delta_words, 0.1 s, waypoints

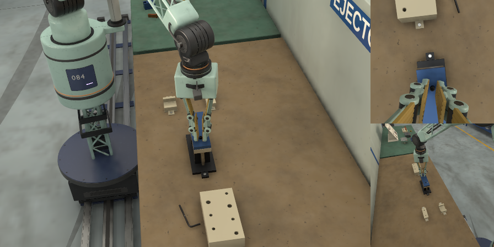R -20 946 1131, 0 100 0, -99 0 14, 15. Base. Camera 1944, -5 62 78, 100 7 0

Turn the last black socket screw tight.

R right 0 tipaway 0 B501500500
